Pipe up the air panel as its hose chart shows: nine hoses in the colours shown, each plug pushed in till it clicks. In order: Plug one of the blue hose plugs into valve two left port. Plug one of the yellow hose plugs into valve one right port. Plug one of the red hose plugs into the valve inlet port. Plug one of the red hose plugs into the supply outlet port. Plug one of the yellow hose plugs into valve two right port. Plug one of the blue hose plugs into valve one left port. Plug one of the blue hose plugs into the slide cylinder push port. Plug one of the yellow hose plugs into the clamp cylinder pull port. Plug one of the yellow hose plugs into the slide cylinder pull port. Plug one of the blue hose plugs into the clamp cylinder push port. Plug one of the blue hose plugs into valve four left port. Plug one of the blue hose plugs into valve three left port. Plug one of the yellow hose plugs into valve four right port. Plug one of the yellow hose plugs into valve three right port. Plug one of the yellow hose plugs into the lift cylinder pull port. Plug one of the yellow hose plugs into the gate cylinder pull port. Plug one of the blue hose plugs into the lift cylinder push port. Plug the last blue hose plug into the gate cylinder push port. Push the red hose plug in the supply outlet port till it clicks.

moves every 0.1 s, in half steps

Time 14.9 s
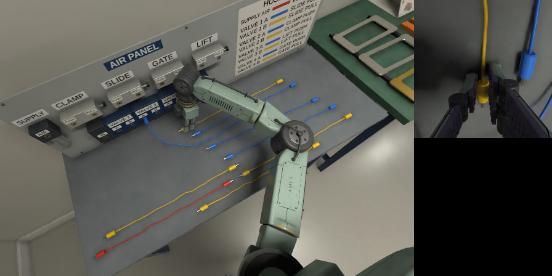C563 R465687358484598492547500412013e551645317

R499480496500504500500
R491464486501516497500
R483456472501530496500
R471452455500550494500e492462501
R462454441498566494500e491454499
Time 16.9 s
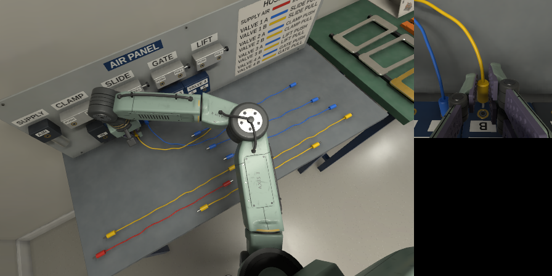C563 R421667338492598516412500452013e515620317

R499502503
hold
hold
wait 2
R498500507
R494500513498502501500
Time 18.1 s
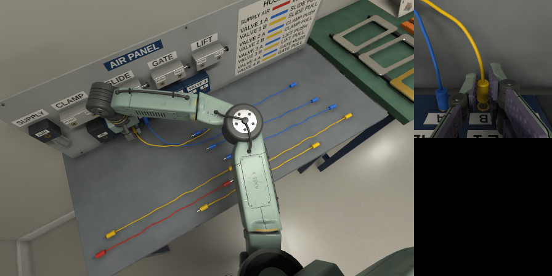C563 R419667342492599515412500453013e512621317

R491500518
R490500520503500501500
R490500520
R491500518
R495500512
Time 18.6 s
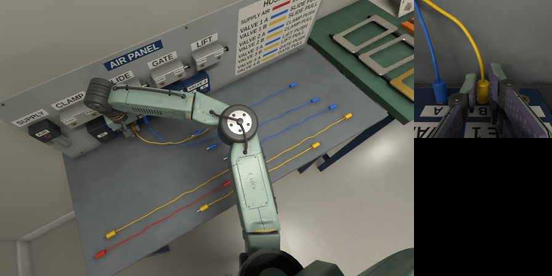C563 R418667345492599514412500453013e509621317

R499500504
R502500499
R503500497
hold
hold
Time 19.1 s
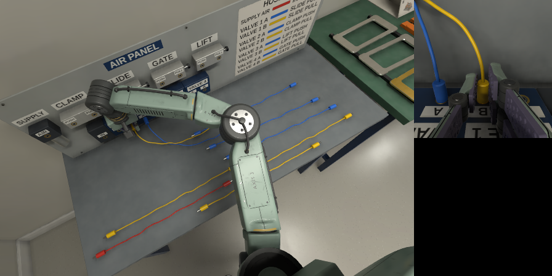C563 R418667344491598516412499453013e511621317

R501498497499500498515
hold
hold
hold
hold
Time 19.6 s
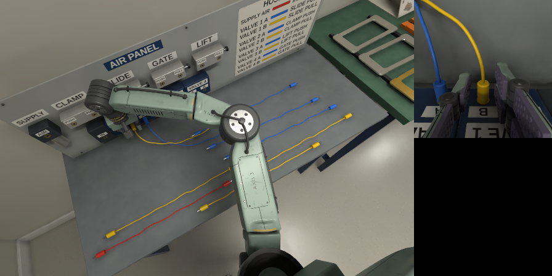C563 R418667344492598516412500453028e511621317

hold
hold
R504492492
R509482482
R515466462500496500500
R515458443500490500500e523472493
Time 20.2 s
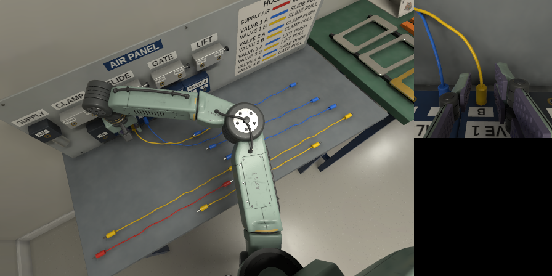C563 R420662338491598516413500451028e513619317

R506468420497476499500e515476493
R494484401497462497500e501488496
R483498386496450495500e489500499
R477504381496444495500e477504499
R475510376496440495500e469512501
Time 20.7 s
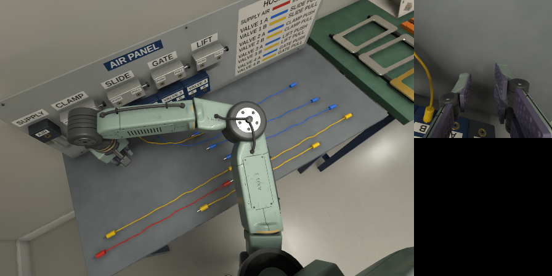C563 R417660311489599510439501421028e513616316

R476512378497440497500e465512501
R475516376496438499500e458514499
R476516380496440499500e453516496
R474520380496440499500e446518494
R474520378498440501500e441518492
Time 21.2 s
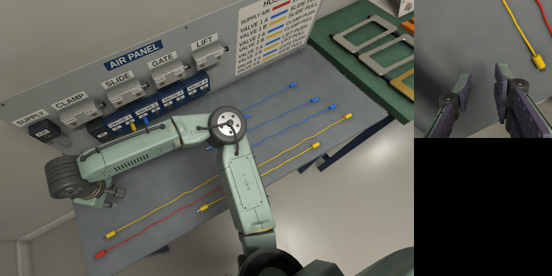C563 R411664279487599501489500401028e501620315

R476522380499440503500e440520490
R476522378497438505500e434522485
R476524384497442505500e436520483
R479524393499448504500
R485518419499460504500
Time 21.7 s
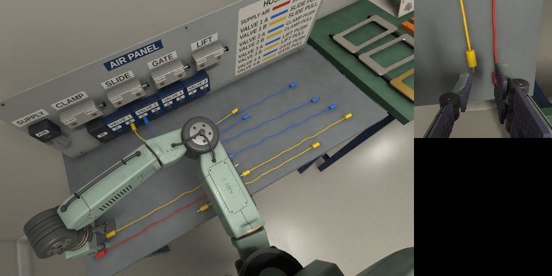C563 R405670249485599494539500408028e484624311

R489512447499472504500
R495506477
R498502492498496501500
hold
hold
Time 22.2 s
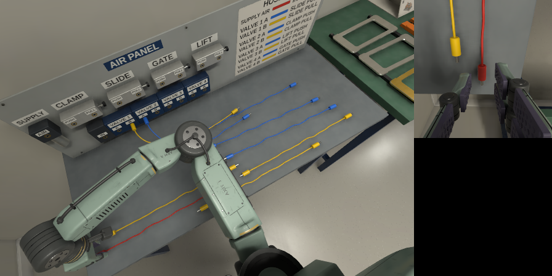C563 R404671244485598492548500412028e480626309

R497514499
R493530498
R488550495e492518501
R487558494
R490554495
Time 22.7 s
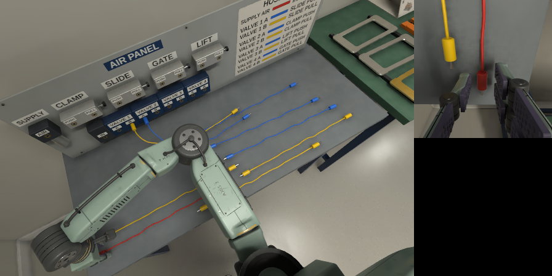C563 R402682243485599492547500412028e478630309

R493542498
R497528499
R500516500
R500506500
hold
R500502500500500500472
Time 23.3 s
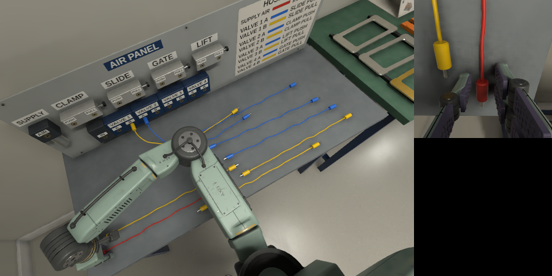C563 R402687243485598492547500412028e477634309

hold
hold
hold
hold
hold
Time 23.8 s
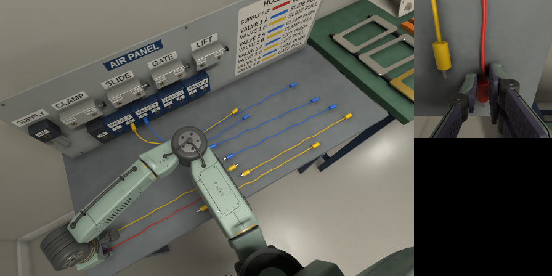C563 R402687243485598491547500412013e477634309

hold
hold
hold
hold
R499492503
R500480506500504500500
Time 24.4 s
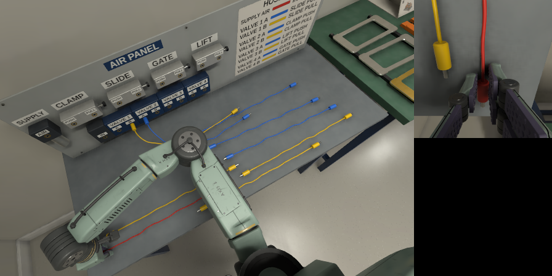C563 R402686243485598492547500412013e477634309

R500462525499516498500e513474502
R501452548501532496500
R500450580501550496500
R501450602501566496500e543462511
R502454619500574494500e547460510
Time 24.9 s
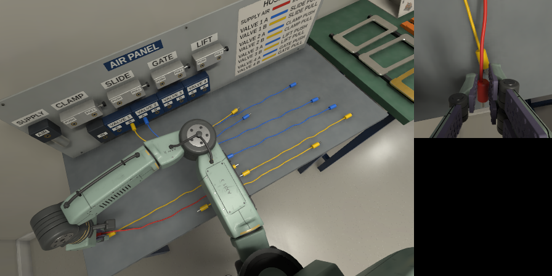C563 R402675258486599497515499401013e484626311

R501458621503576495500e542464508
R502464619503574497500e537468505
R502466623504576499500e534468502
R501472621504574501500e527474500
R500476626505574503500e523478499
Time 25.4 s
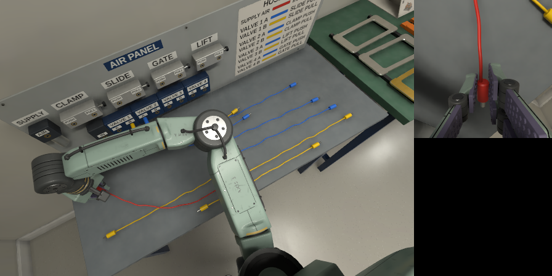C563 R402665290489599507449500414013e494618312

R501482621506572505500e516482499
R500490618506566505500e510488499
R494500599504550505500e496498499
R488510580503532503500e489506499
R481518560503516503500
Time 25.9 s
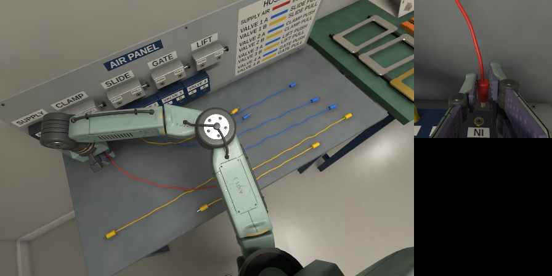C563 R401664319492599514413500451013e495616312

R480522542503504501500
R482518529
R488510516
R494504508
hold
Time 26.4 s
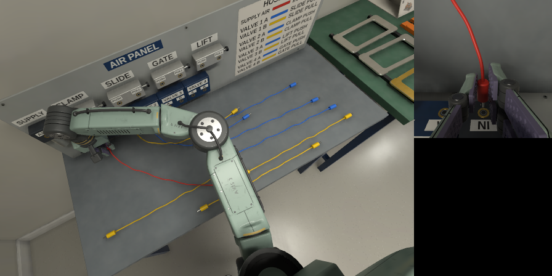C563 R397667326492598516412500453013e492619312

hold
hold
R495502506
R491502511500502500500
R490502514
R493500511
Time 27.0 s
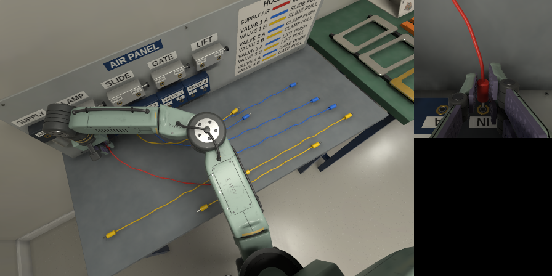C563 R396667328492598516411500454013e490620312

R494500508
R493500511
R492500515
R492500519
R490500520
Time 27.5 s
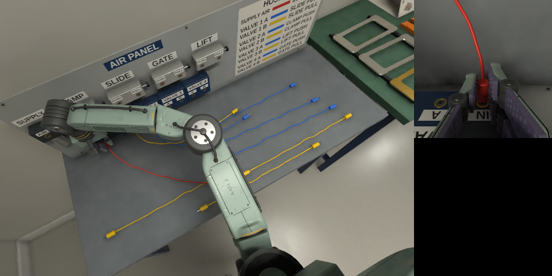C563 R394667331492599515411500453013e488621311

R490502520
R491502518
hold
R497502505
R502502499e511492503
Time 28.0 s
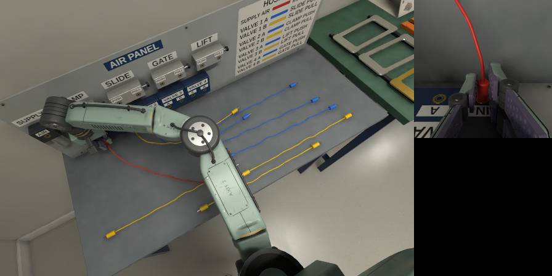C563 R393667332493599515412500453013e486621310

R501502497e511490501
hold
hold
hold
R499500503500498500500
R496500508
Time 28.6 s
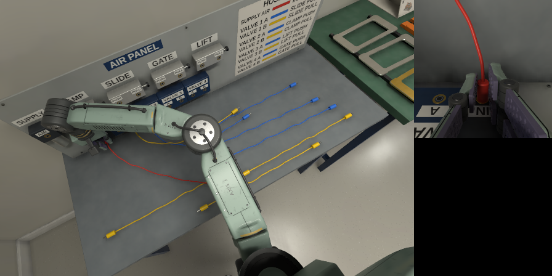C563 R393667332491598516412500453013e487620311

R493500511
R492500515
hold
hold
R495502506
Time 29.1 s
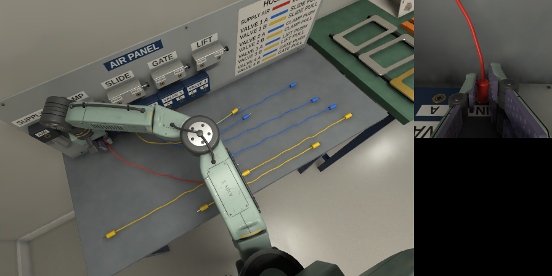C563 R393667332493599514412500452013e486621310

R500502500
R501502497
hold
hold
R500500500499500498515
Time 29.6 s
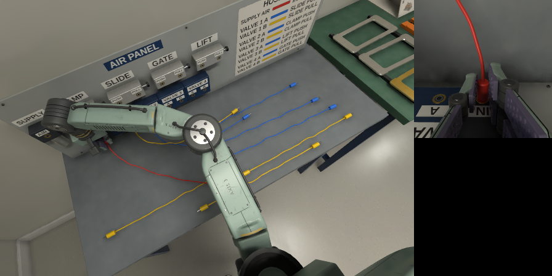C563 R393668332491598516412500452013e488621311

hold
hold
hold
hold
hold
R501498497
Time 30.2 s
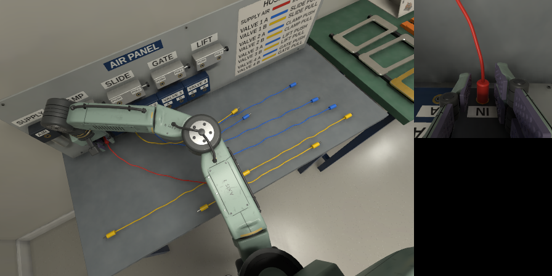C563 R393668332492598516412500452028e487621311

R503490491
R511480482
R526468469498504501500
R543460457496512501500e544470505
R570466455494530502500e568468510
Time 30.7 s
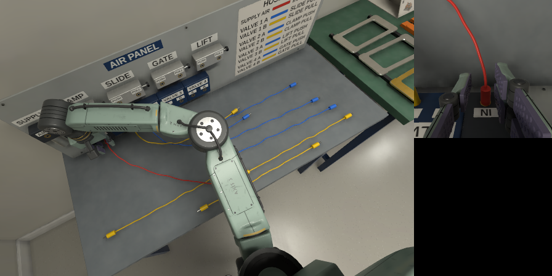C563 R399661325492598515410499456028e493616311

R594482458490548503500e588474514
R613498460487562504500e605480515
R622506461486568502500e606500517
R624510462485570500500e606518517
R625512464485570500500e609514507
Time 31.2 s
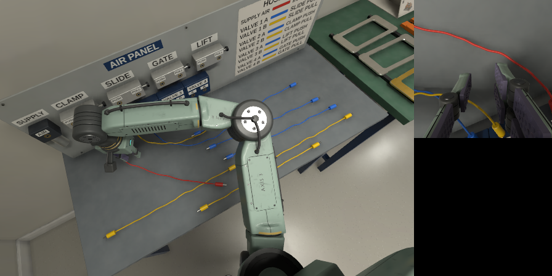C563 R427660315495599510400494507028e519614315

R627516464487572498500e613498493
R625516464489572497500e612490481
R623518465488572495500e613490472
R625520464488574495500
R624520462490572495500
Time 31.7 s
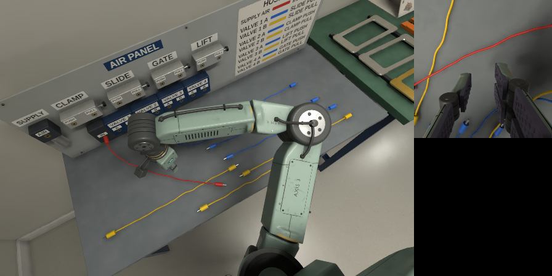C563 R459665306499600502425498566028e549613310

R624522462491572492500
R619522464491568492500
R612522469491564492500e599492429
R583518476494548494500
R553512483496534495500
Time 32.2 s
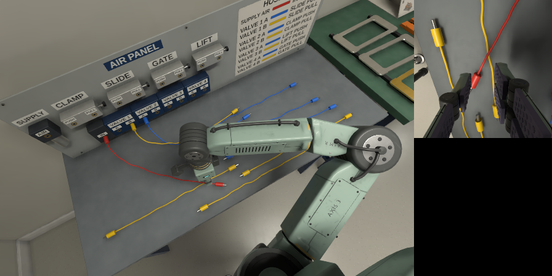C563 R488670298504600495472505596028e576611294

R525506492497516497500
hold
hold
R500500500
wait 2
R503500501
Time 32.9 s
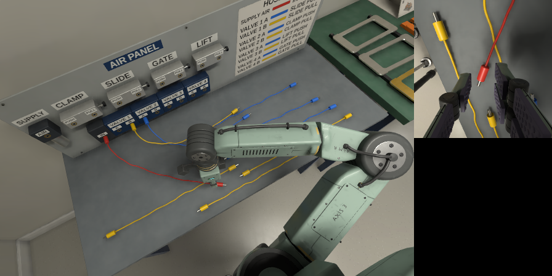C563 R491671297505600494479507598028e578611292

hold
hold
hold
R502514499497502499500
R501532497496502499500
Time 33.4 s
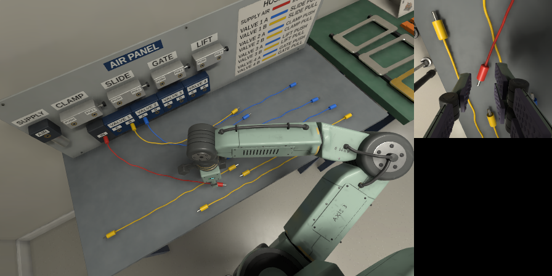C563 R492672297505600493480508598028e579612292

R503550497493500498500
R503560497491500499500
R504554499493500498500
R504542499496500499500
R502526499
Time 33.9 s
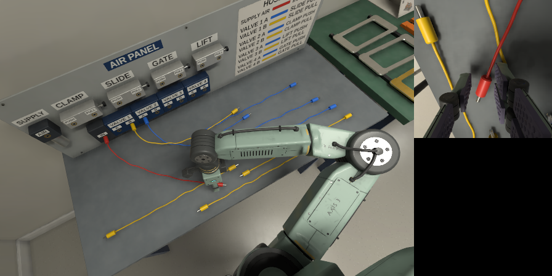C563 R492685296506599487480514597028e578618296

R500516500
R500508500
R500506500500500500472
hold
hold
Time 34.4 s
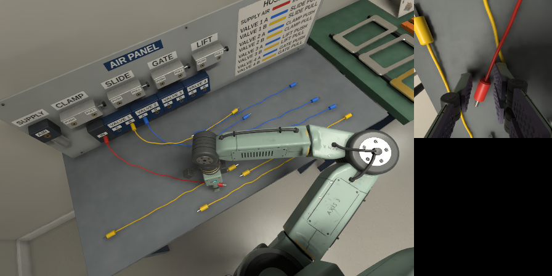C563 R492686297505599488480513597023e579619296

hold
hold
hold
hold
hold
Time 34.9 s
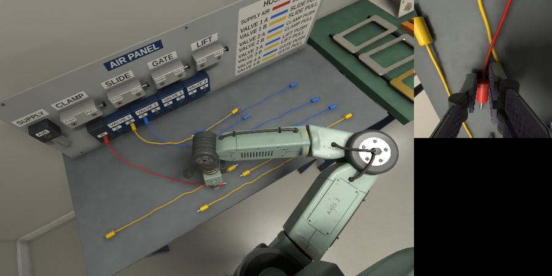C563 R492686296506599487480513597013e579619296

hold
hold
R499494498
R495480497500498500500
R479460500499488503500
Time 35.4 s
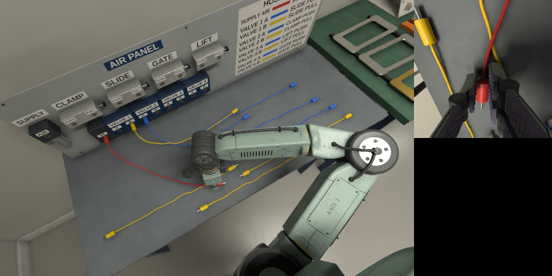C563 R492684296506599487479513597013e578618296

R459442503498478507500
R430430505498466513500
R410428508499456517500e436492543
R397428508500450519500e423492548
R393430507500448521500
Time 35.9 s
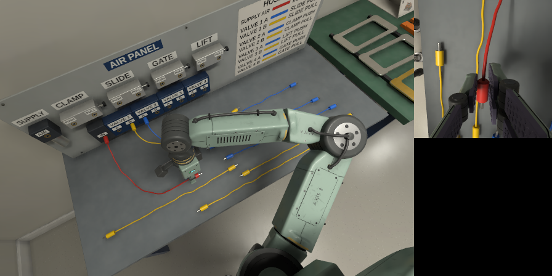C563 R471666298497599487444510582013e564616305

R394434509503450522500
R394434509505450522500
R391438507507448521500
R387440509507448521500e404496527
R387444509507450521500e401494519
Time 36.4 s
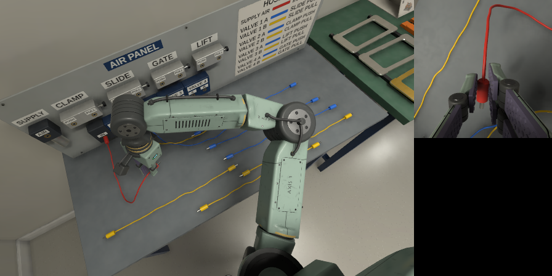C563 R442649300486598486413494548013e540616314

R385446509509450522500e401496513
R383450508511450522500e400500509
R381452509514450523500e398496501
R381458509514452523500e398496495
R380462511516452522500e400500488
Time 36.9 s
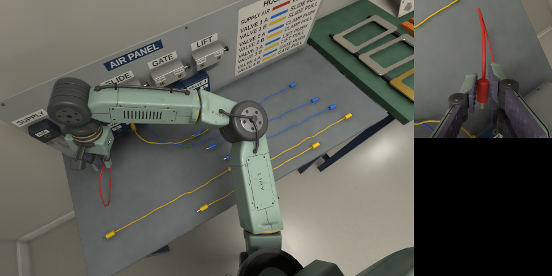C563 R412636301474596486403474504013e513615315

R377468510516452522500e398500482
R375474510517452522500e400500475
R378480512519454521500e402502470
R385486514519458521500e409504466
R404500522514468517500e427506469
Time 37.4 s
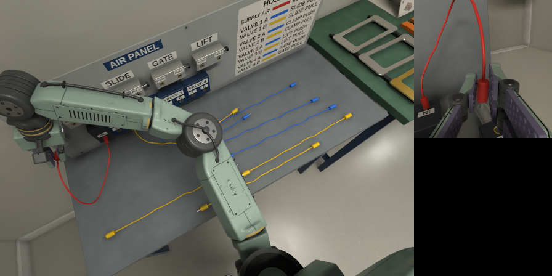C563 R381631304464592486416461461013e486615308

R431510533510478512500
R456516539
R471520541503498503500
R484518535
R490512522
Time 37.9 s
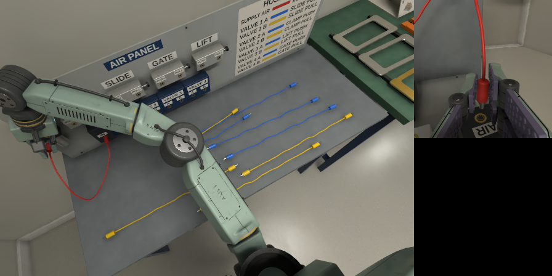C563 R371635312461591486421459455013e475617303

R497504511
hold
hold
hold
R498502501513506506500
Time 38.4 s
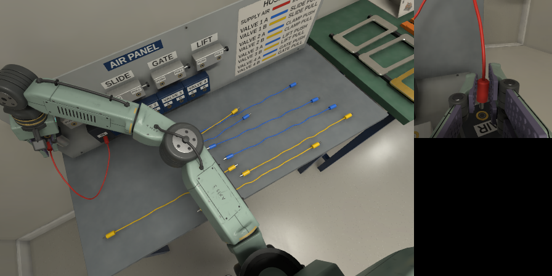C563 R371635313461591487421459455013e475618303

R496504501523508514500
R497502503518506511500
R496500508
R495500510
R495500510
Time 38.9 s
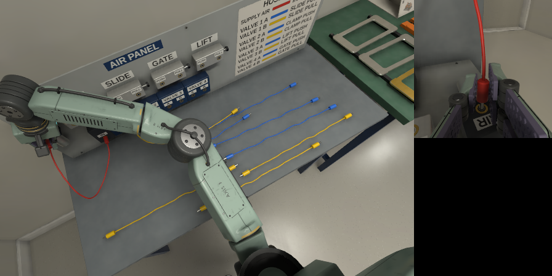C563 R370636315455589498421459454013e479618306

R495500510
R493500511
R490500516
R488500523
R486502530
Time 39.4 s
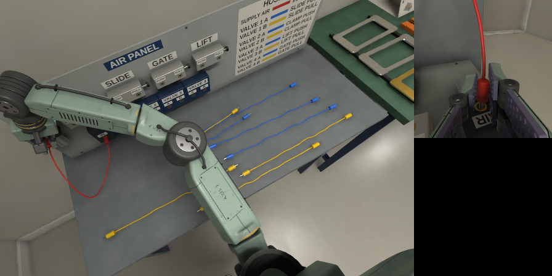C563 R369636316457590495421460453013e476618304

R484502535
R486500534
R490496528
R496494520e516492505
R498492513
